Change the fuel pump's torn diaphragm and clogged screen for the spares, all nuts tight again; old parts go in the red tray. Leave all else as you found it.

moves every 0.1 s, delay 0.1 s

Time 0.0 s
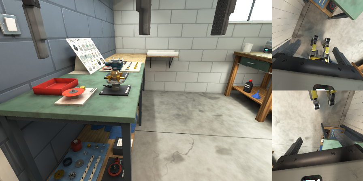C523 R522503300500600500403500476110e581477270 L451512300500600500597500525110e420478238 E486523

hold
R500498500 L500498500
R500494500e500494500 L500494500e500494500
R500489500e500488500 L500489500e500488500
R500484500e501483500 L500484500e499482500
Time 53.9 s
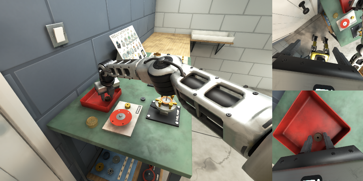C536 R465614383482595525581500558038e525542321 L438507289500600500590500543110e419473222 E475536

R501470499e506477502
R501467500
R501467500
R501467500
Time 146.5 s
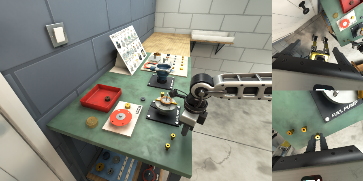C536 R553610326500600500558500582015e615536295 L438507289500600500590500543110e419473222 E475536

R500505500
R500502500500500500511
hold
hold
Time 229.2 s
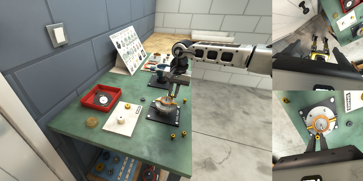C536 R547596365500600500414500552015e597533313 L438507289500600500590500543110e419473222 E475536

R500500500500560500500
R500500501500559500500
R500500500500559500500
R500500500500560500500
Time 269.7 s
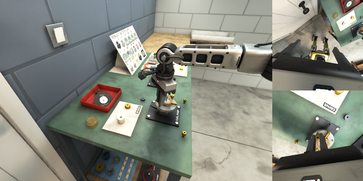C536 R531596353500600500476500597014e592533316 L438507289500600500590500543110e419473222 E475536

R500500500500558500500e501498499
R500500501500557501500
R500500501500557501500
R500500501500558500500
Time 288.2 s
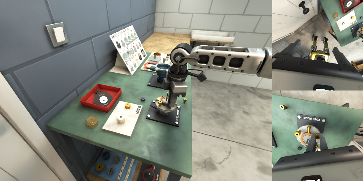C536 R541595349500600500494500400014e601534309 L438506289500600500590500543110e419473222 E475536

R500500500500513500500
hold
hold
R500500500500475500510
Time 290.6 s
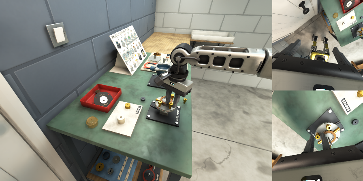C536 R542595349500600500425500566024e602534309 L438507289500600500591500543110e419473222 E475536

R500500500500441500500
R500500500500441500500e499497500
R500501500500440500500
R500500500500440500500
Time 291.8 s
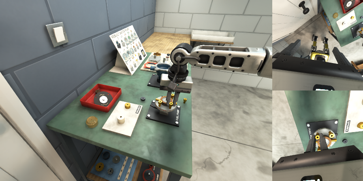C536 R541595349500600500405500531014e602533309 L438506289500600500591500543110e419473223 E475536

R500500500500560500500
R500500500500560500500e500499500
R500500500500559500500
R500500500500559500500
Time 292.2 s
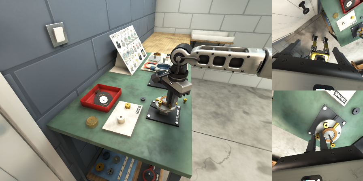C536 R541595349500600500455500589014e602534309 L438506289500600500591500543110e419473222 E475536

R500500500500560500500
R500500500500560500500e499496500
R500500500500560500500
R500500500500560500500
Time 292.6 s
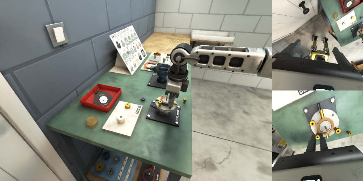C536 R541595349500600500551500586014e601533310 L438506289500600500590500543110e419473223 E475536

R500500500500560500500
R500500500500559500500
R500500500500559500500
R500500500500560500500e500499500
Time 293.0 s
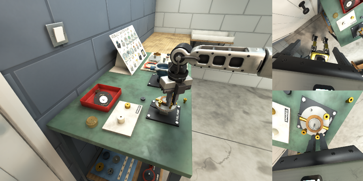C536 R541595349500600500599500515014e601533309 L438506289500600500591500543110e419473223 E475536

R500500500500560500500
R500500500500560500500
R500500500500560500500e501498499
R500500500500560500500
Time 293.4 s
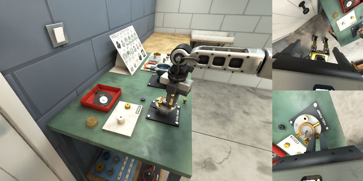C536 R541595349500600500574500432014e601534309 L438507289500600500590500543110e419473222 E475536

R500500500500559500500
R500500500500559500500
R500500500500556500500
R500500500500535500500
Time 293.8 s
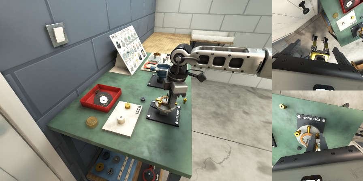C536 R541595349500600500505500400014e601534309 L438507289500600500590500543110e419473222 E475536

R500500500500513500500
hold
hold
R500500500500475500510e499495500
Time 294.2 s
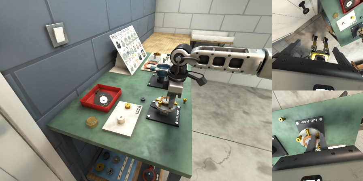C536 R541595349500600500474500404014e602534309 L438507289500600500590500543110e419473222 E475536

R500500500500450500500
R500500500500441500500
R501500500500441500500
R501500500500440500500
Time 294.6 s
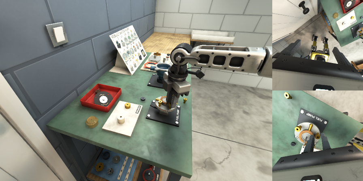C536 R541595349500600500541500409024e601533309 L438506289500600500591500543110e419473223 E475536

R500500500500440500500
R500500500500440500500e498497501
R500500500500440500500
R499499500500441500500
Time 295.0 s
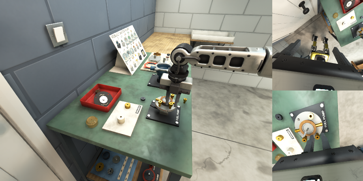C536 R542595349500600500597500475024e601533309 L438506289500600500591500543110e419473223 E475536

R500500500500441500500
R500501500500440500500
R500500500500440500500
R500500500500440500500e500499500
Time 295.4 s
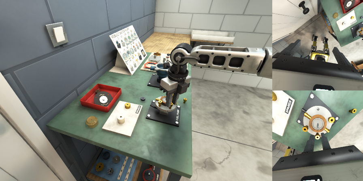C536 R541595349500600500580500560024e601534309 L438506289500600500591500543110e419473223 E475536

R500500500500440500500
R500500501500441501500
R500500500500441500500
R500500500500440500500e501498499
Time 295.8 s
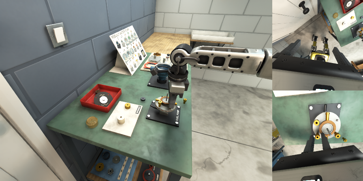C536 R542595349500600500515500599024e601534310 L438507289500600500590500543110e419473222 E475536

R500500500500440500500
R500500500500440500500
R500500500500440500500
R500500500500441500500
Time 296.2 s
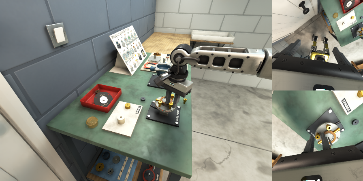C536 R542595349500600500425500566024e601534309 L438507289500600500590500543110e419473222 E475536

R500500500500441500500e499497500
R500500500500440500500
R500499500500440500500
R500500500500441500500
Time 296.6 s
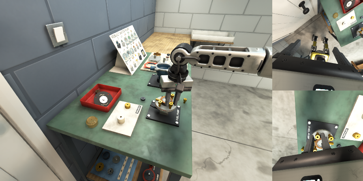C536 R541595349500600500402500483024e602533309 L438506289500600500590500543110e419473223 E475536

R500501500500449500485
R500500500500490500500
R500500500500534500500
R500500501500555500500e498497501
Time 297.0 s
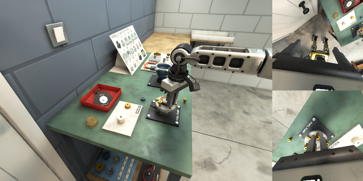C536 R541595349500600500415500447014e602534309 L438506289500600500591500543110e419473223 E475536

R500500501500559500500
R500500501500560500500
R500500500500560500500
R500500500500560500500
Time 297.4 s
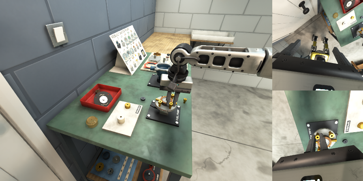C536 R541595349500600500405500531014e601534309 L438506289500600500591500543110e419473223 E475536

R500500500500560500500e501497499
R500500501500560500500
R500500501500559500500
R500500500500559500500
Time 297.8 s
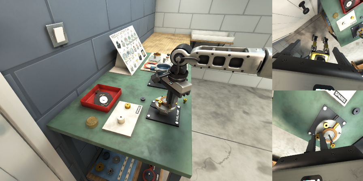C536 R541595349500600500465500594014e601534310 L438506289500600500591500543110e419473223 E475536

R500500500500560500500
R500500500500560500500e501498499
R500500500500560500500
R500500500500560500500
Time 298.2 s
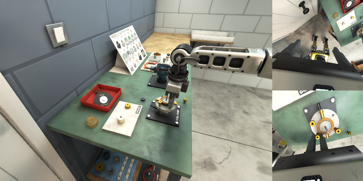C536 R541595349500600500541500591014e602534309 L438506289500600500590500543110e419473222 E475536

R500500500500559500500
R500500500500559500500
R500500500500560500500e498497501
R500500500500560500500
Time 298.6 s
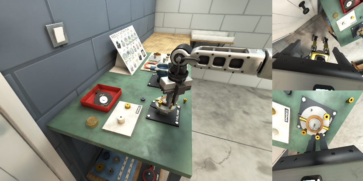C536 R541595349500600500597500526014e602534309 L438507289500600500590500543110e419473222 E475536

R500500500500560500500
R500500500500560500500
R500500500500560500500
R500500500500559500500e501498499
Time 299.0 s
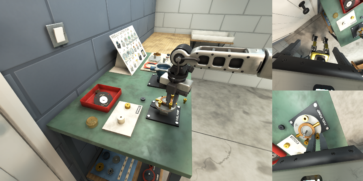C536 R541596349500600500574500432014e601534309 L438507289500600500590500543110e419473222 E475536

R500500500500559500500
R500500500500560500500
R500500500500556500500
R500500500500535500500
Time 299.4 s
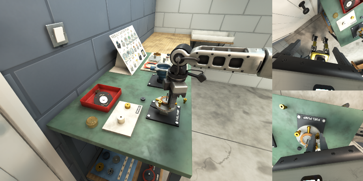C536 R541595349500600500494500400014e601534309 L438506289500600500591500543110e419473222 E475536

R500500500500513501500
hold
hold
R500500500500475500510e498496501
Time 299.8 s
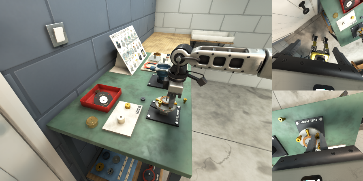C536 R541595349500600500473500404014e602534309 L438506289500600500590500543110e419473223 E475536

R500500500500450500500
R500499500500441500500
R501500500500440500500
R501500500500440500500
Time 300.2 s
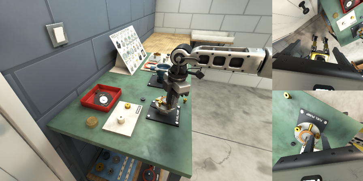C536 R541595349500600500541500409024e601533309 L438506289500600500590500543110e419473222 E475536

R500500500500440500500
R500500500501440500500e499497500
R500500501501440500500
R500500500500440500500
